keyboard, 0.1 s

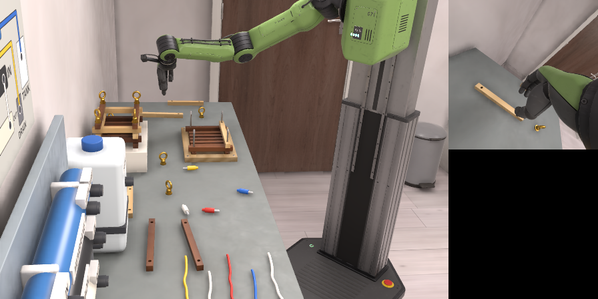R -196 662 1875, 2 100 7, -14 -6 99, 32, tips 15 23 124, 24 70 125, 6 70 126, -10 40 67. Base. Camera 784, 2 43 90, 100 -5 0

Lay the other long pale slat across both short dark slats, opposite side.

B 17 0 -1.4
